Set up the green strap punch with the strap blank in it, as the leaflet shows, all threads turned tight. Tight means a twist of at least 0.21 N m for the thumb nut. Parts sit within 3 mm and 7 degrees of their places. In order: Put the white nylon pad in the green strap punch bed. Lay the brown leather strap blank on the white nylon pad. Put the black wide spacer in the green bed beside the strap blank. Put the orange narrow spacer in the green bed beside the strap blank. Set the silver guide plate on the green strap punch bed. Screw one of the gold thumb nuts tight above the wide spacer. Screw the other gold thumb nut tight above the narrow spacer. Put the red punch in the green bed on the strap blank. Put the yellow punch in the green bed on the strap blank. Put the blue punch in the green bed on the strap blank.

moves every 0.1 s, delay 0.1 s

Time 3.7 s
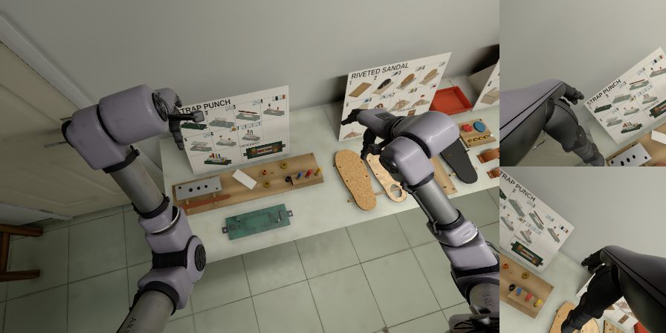C569 R577648327500600500477500597096t515488623i526605624m505606625r484606622l460602603e619630236 L457622324499600500523500403096t515512623i526395624m505394625r484394622l460398603e463634247

hold
Rm500498500
Rm500481499r501490501l500498501
Rm500456485r504458494l505476507
Rm500445462r505437467l511447495
Ri500499500m500459456r503450447l512440467
Rm500483469r501479458l507462454
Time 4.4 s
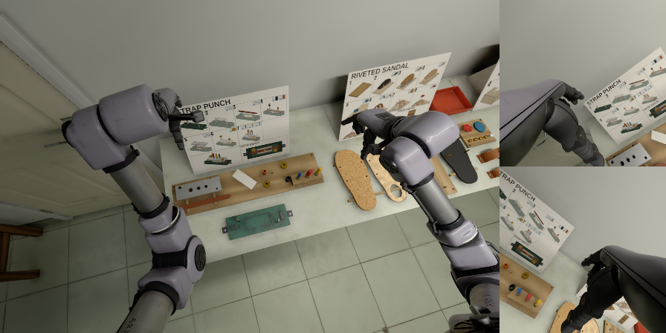C569 R577648327500600500477500597073t515488623i526605625m505547591r489543590l472548597e619630236 L457622324499600500523500403096t515512623i526395624m505394625r484394622l460398603e463634247

Rr500496480l501490466
Ri500501500m500499494r500499493l499502485
Rm500500496r500500495l500501494
Rr500501496 B500503502
B498512506
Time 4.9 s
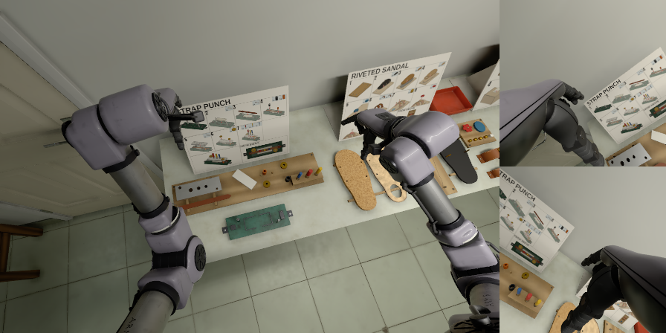C569 R577648327500600500477500597072t515488623i526605624m505543575r489540567l473538561e619630236 L457622324499600500523500403096t515512623i526395624m505394625r484394622l460398603e463634247

Rl500500499 B496525513
B494538520
B492548526
B491555530
B489561533
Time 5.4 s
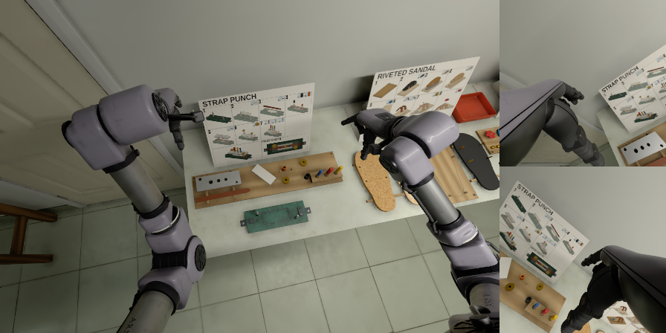C569 R569646329500600500474500596072t515488623i526605625m505544575r489540566l473537560e614628239 L449620321499600500526500403096t515512623i526395624m505394625r484394622l460398603e457633245

B488565535
B488566535
B489565535
B490562533
B491554530
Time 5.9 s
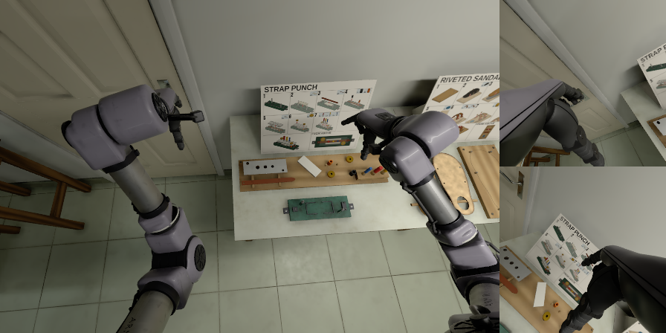C569 R568647328500600500474500597072t515488623i526605625m505544575r489540566l473537560e613629239 L448621321499600500526500403096t515512623i526395624m505394625r484394622l460398603e456634245

B492547525
B494536519
B496524513
B498511507
hold
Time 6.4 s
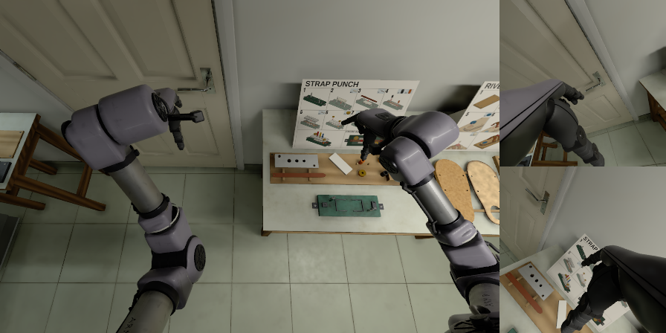C569 R573646328500600500475500597072t515488623i526605625m505544575r489540566l473537560e617628238 L453620323499600500524500403096t515512623i526395624m505394625r484394622l460398603e460633247

hold
hold
hold
hold
hold
R503510502500506500500t500503501i500497501
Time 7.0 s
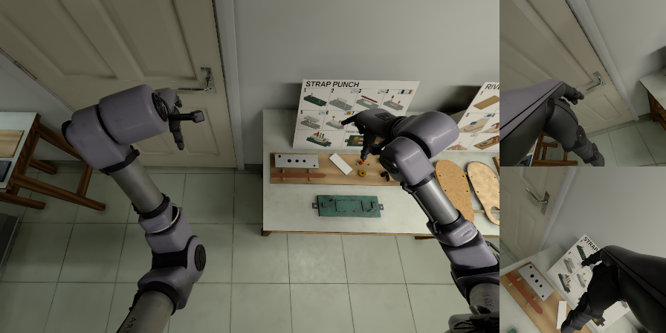C569 R574646329500600500476500597072t515488623i526605625m505544575r489540566l473537560e617628238 L454620324499600500524500403096t515512623i526395624m505394625r484394622l460398603e461633247

R507521504500512500500t500506501i499494501
R509530504500516500500t500509501i499491501
R511532505500518500500t500510500i499490500
R511534505500519500500t500510500i499490500
R511534506500519499500t500510500i499490500
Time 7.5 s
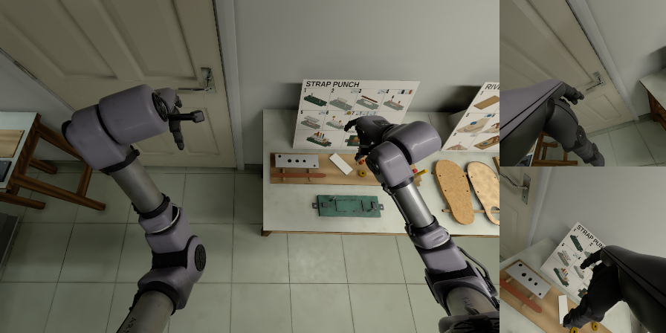C569 R579659331499600499500501600055t515499624i525593626m505544575r489540566l473537560e603639234 L454620324499600500524500403096t515512623i526395624m505394625r484394622l460398603e461633247

R511534506500519499500t500511500i499490500
R511533506501519499500t500506500i500496500
R511534505501519499500t500505500i500496500
R511534505501519499500t500503500i500497500
R511534506500519499500t501515499i499485498m500500498r500500498l500500498
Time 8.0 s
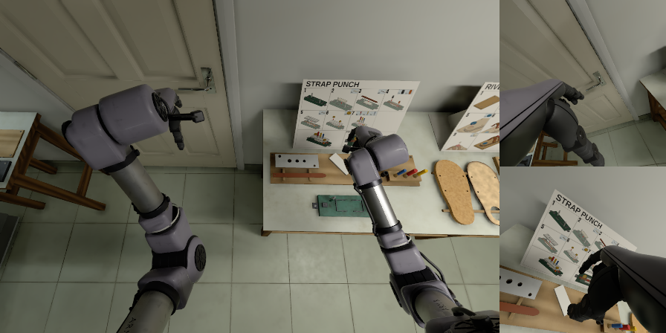C569 R584676333500600499533501594038t515511624i524583626m505544575r489540566l473537560e589646232 L454620324499600500524500403096t515512623i526395624m505394625r484394622l460398603e461633247

R511534507500519500500t500501500i500498500m500500499r500500501l500501500
R511533506501519500500t500506500i500494500r500499500l500501500
R511534506501520499500t499494501i500506501m500500501r500500501l500500501
R510533506500519499500
R511534506500519499500t500496500
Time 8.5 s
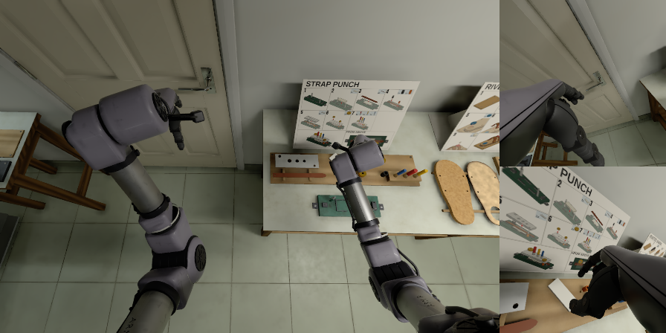C569 R590694337500600499563501577030t515516625i523577626m505544574r489540566l473538559e580649237 L454620324499600500524500403096t515512623i526395624m505394625r484394622l460398603e461633247

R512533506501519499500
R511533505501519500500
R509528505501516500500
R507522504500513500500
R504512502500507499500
